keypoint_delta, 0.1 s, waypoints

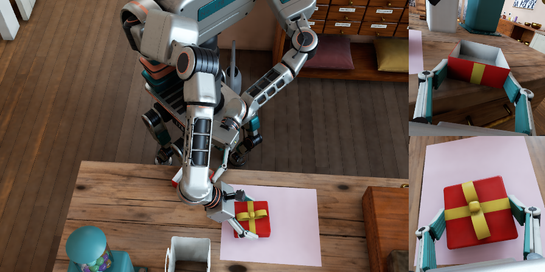R 133 1345 644, 65 76 1, 2 0 -100, 109. L -25 1362 827, -52 14 -84, -85 0 52, 99. Camera 1377, -1 82 58, 100 1 0

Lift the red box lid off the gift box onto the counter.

R501510501501501492499498501 L501499501503500499495500502
